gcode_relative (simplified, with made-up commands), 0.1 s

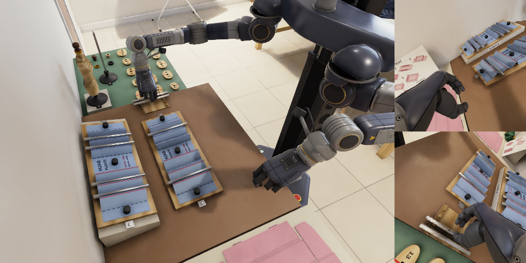R 553 -315 59, 0 -29 -96, 0 96 -29, 16, tips 15 32 124, 24 62 125, 7 62 126, -10 40 66, -22 39 59. L 383 311 170, 8 -17 -98, -100 0 -9, 27, tips 15 -26 124, 23 -68 125, 7 -68 125, -10 -40 66, -21 -39 60. Base. Camera 706 585 790, -26 -62 -74, -92 39 -1

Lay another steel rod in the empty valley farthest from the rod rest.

T1 G91 G1 X0.1 Y-1.1 Z-0.7 A0.0 B0.0 C0.0 S15.4
T2 G91 G1 X0.0 Y0.0 Z0.0 A0.0 B0.0 C0.0 S27.1
